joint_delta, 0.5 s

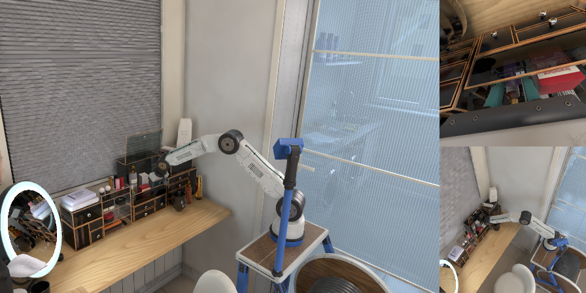R joints -18 46 76 -18 33 34, 1032 196 160, 49 -2 -87, 4 100 0, 38. Camera -378 1283 1030, 61 -73 -32, -76 -65 5

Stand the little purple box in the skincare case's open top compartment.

R486408580490512518521
